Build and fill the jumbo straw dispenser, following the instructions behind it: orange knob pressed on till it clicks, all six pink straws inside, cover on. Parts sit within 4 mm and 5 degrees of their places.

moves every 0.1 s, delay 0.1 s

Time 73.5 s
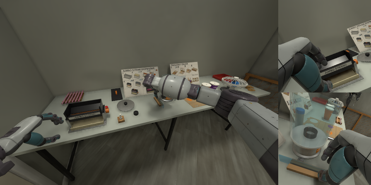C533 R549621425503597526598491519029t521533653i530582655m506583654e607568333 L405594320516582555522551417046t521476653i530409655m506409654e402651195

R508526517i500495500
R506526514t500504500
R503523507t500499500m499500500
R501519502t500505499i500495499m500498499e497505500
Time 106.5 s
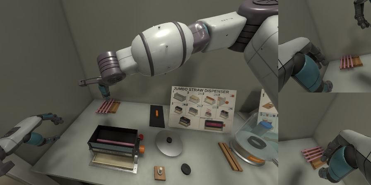C533 R454574364490599510445486582018t521539653i530577655m506577654e587498334 L405594320516582555522551417046t521476653i530409655m506409654e402651195

R485509553498476506500e499517507
R487512545500480506500
R489515540500482505500
R489524539500483505500
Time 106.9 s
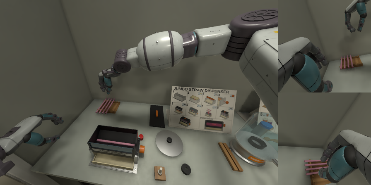C533 R447578384483598503421485560018t521539653i530577655m506577654e585507338 L405594320516582555522551417046t521476653i530409655m506409654e402651195

R488532540501483505500
R488541539503483505500
R488549536504485505500e482568513
R490556531505487504500e480568509
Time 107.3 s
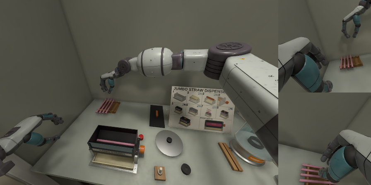C533 R443589398478597499411480541018t521539653i530577655m506577654e581526343 L405594320516582555522551417046t521476653i530409655m506409654e402651194

R491559527505488504500e478566505
R492559523505490503500e478562501
R492554521506491503500e477554498
R494545517505493502500e478543497
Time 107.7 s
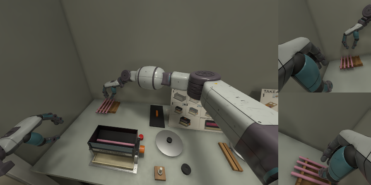C533 R439612410473596501406473522018t521539653i530577655m506577654e572553345 L405594320516582555522551417046t521476653i530409655m506409654e402651195

R496532512504495502500e484530497
R497518506
R500508502501499500500
hold
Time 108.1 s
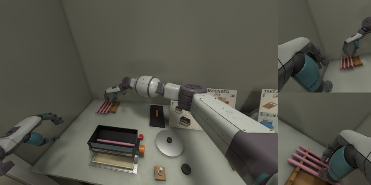C533 R437626415470595503406470513018t521539653i530577655m506577654e565566344 L405594320516582555522551417046t521476653i530409655m506409654e402651195

R500500500
hold
hold
R499512499
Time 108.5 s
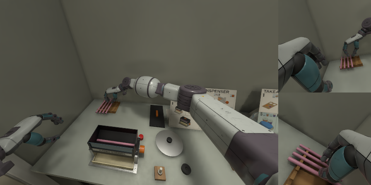C533 R437626416470595504405470513018t521539653i530577655m506577654e565567344 L405594320516582555522551417046t521476653i530409655m506409654e402651195

R499523499501500500500
R499527499
R500520501
R500516500
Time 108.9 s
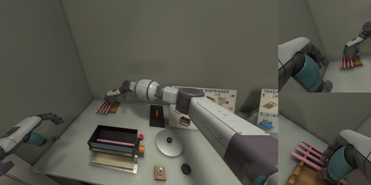C533 R436633415470595504405470512018t521539653i530577655m506577654e563571343 L405594320516582555522551417046t521476653i530409655m506409654e402651195

R500511500e498504498
Re498500500
Rt500499500
R500502500
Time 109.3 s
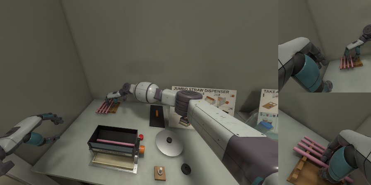C533 R436638416470595504405470513017t521539653i530577655m506577654e562574343 L405594320516582555522551417046t521476653i530409655m506409654e402651195

hold
Rt500501500i500498500m500499500
Rt500505500i500495500m500495500
Ri500495500
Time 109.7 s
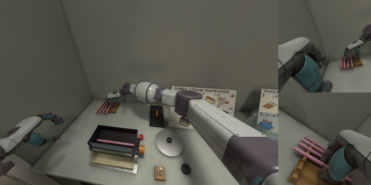C533 R436638416470595504405470513016t521540653i530576655m506576654e562574343 L405594320516582555522551417046t521476653i530409655m506409654e402651195

Rt500505500i500495500m500495500
Rt500499500i500499500m500495500
Rt501503499i500497499m500499500
Rt501508498i500495498m500499499
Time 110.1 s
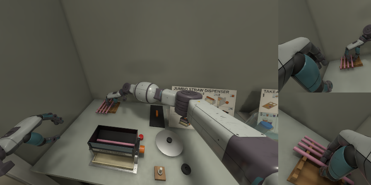C533 R436638416470595504405470513009t521543654i530573655m505572655e562574343 L405594320516582555522551417046t521476653i530409655m506409654e402651195

Rt501511497i500493498m501498498
hold
Rt501510497i500492497m500495498
Rm500495498
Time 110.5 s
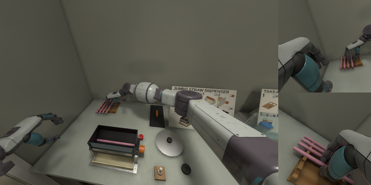C533 R436638416470595504405470513008t521545653i530573655m506573655e562574343 L405594320516582555522551417046t521476653i530409655m506409654e402651195

hold
hold
R500489499
R501476499500501500500
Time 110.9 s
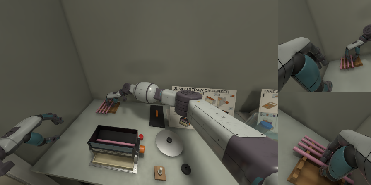C533 R436638416470595504405470513007t521545653i530572654m506572654e563573343 L405594320516582555522551417046t521476653i530409655m506409654e402651195

R501463497500504500500e514471506
R503458493500506499500e518460507
R503449489500509498500e522445506
R505442486500513497500
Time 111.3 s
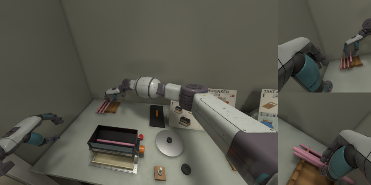C533 R437625414471596506406470517007t521544653i530572654m506572654e568563344 L405594320516582555522551417046t521476653i530409655m506409654e402651194

R505439485500514497500
R505440484500514497500e510419496
R506446482500514497500e506420491 Le500500501
R507450478500514497500e508437489
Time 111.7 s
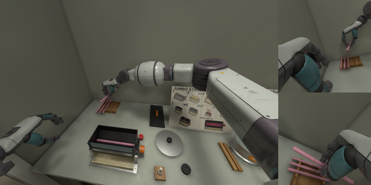C533 R439601409477597512410474535007t521544653i530572654m506572654e575532345 L405594320516582555522551417046t521476653i530409655m506409654e402651194

R508456474500514498500e514463490
R510462470501515499500e522485492
R512467466502517499500e521491493
R513470458504519500500e519487492
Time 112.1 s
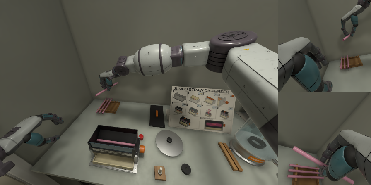C533 R444581396483597519420475555007t521544653i530572654m506572654e584513340 L405594320517582555522551417046t521476653i530409655m506409654e402651195

R515475447505520502500e516486492
R517482439505521503500e509489494
R518490436505522504500e502491497
R519498435505522504500e491494501
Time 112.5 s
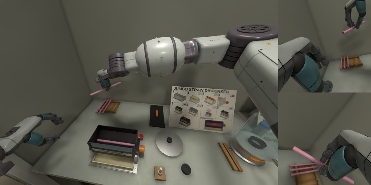C533 R450571378485595529438468572007t521544653i530572654m506572654e589510338 L405594320517582555522551417046t521476653i530409655m506409654e402651195

R519504436504522504500e480494504
R518510437501522503500e467494506
R518519439498523502500e453491506
R518528444496524501500e445497508
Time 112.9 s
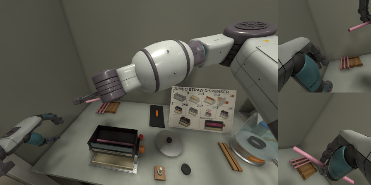C533 R458572352487591539466460585007t521544653i530572654m506572654e583508339 L405594320516582555522551417046t521476653i530409655m506409654e402651195

R516536450493524500500e440492505
R515545457490523499500e439481499
R513547466489521497500e441474493
R510540476490517496500e453485494
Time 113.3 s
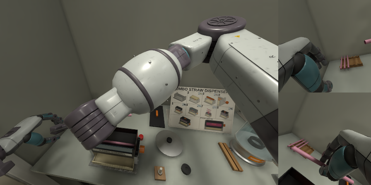C533 R466588329496595532501468595007t521544653i530572654m506572654e555501339 L405594320516582555522551417046t521476653i530409655m506409654e402651195

R506530485492512496500e470501499
R504519492494507497500
hold
hold
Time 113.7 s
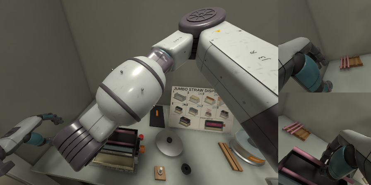C533 R469599323503597523514477596007t521544653i530572654m506572654e548502339 L405594320516582555522551417046t521476653i530409655m506409654e402651195

hold
hold
R500501499
R500503500
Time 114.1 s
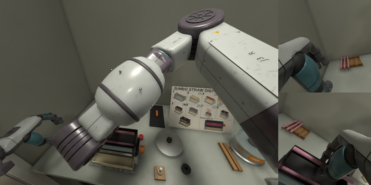C533 R469599323504597523514477596007t521544653i530572654m506572654e548502339 L405594320516582555522551417046t521476653i530409655m506409654e402651195

R500512498
R499521497499500499500
R499526498e488517504
R499524500e490512503
